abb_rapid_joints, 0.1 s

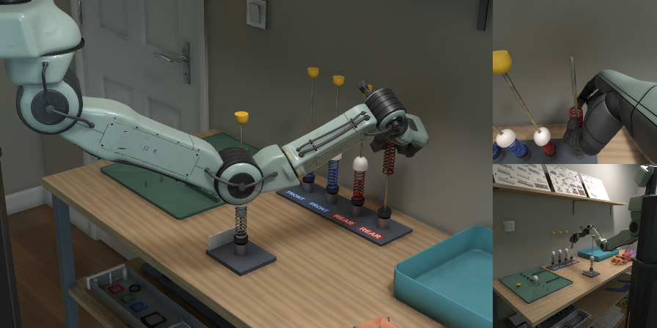R joints -13 56 62 36 -79 10, 797 347 222, -22 58 -79, 93 37 1, 11, tips 23 35 128, 24 76 131, 8 54 76, -13 52 67. Torso joints 572. Base. Camera 432 -1399 947, 1 92 -40, 100 -1 1
MoveAbsJ [-13.2,55.5,61.6,35.9,-79.4,10.4], vmax, fine, tool0;
g_MoveTo 10.6;
Set_thumb [22.8,35.0,128.5];
Set_index [24.1,75.6,130.7];
Set_middle [8.1,53.7,75.6];
Set_ring [-13.4,51.6,67.1];
Set_torso [571.8];
Set_base [0.0,0.0,0.0];

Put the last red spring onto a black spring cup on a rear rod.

MoveAbsJ [-13.2,52.7,59.3,36.5,-75.0,7.3], vmax, fine, tool0;
g_MoveTo 0.0;
Set_thumb [22.5,40.7,126.0];
Set_index [24.6,67.5,127.2];
Set_middle [8.2,53.5,75.7];
Set_ring [-13.5,51.6,67.0];
